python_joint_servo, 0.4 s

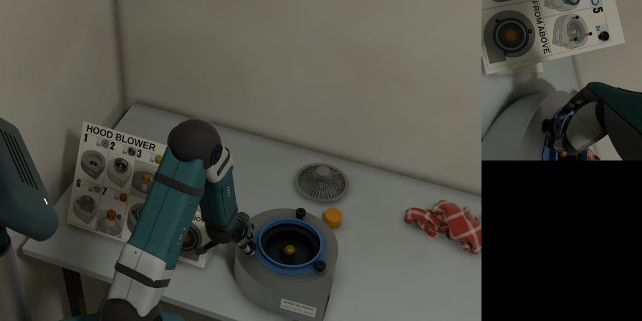R joints 37 36 131 -31 -39, 437 -300 131, -6 -43 -90, 99 -13 0, 19, tips 15 23 125, 15 71 126, 6 43 74. Torso joints 727. Base. Camera -757 -41 1569, 72 -13 -68, -15 -99 4
arm.servo_j([0.653, 0.628, 2.289, -0.544, -0.673])
arm.gripper.move(0.019)
arm.move_thumb(0.015, 0.023, 0.125)
arm.move_index(0.015, 0.071, 0.126)
arm.move_middle(0.006, 0.043, 0.074)
torso.move(0.727)
base.move(0.000, 0.000, 0.000)

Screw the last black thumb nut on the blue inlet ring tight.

arm.servo_j([0.648, 0.637, 2.304, -0.595, -0.735])
arm.gripper.move(0.010)
arm.move_thumb(0.015, 0.028, 0.125)
arm.move_index(0.015, 0.061, 0.126)
